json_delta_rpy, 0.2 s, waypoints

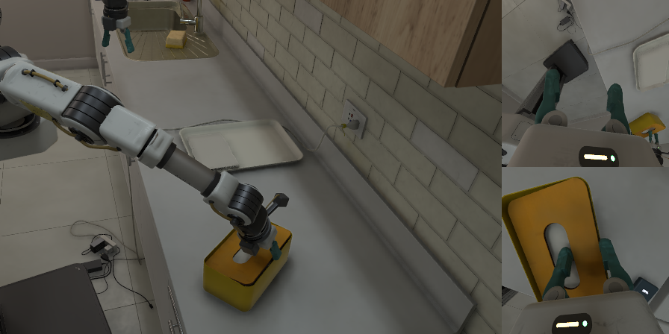R 486 -596 102, 43 9 -90, 47 -87 14, 40. L 418 184 277, 0 0 -100, 64 -77 0, 72. Camera 23 -1176 855, 46 67 -59, 86 -51 10

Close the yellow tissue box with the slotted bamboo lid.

{"right": {"position": {"x": -0.6, "y": 0.6, "z": 0.9}, "grip": 0.73}, "left": {"position": {"x": -0.1, "y": -0.1, "z": 0.1}}}
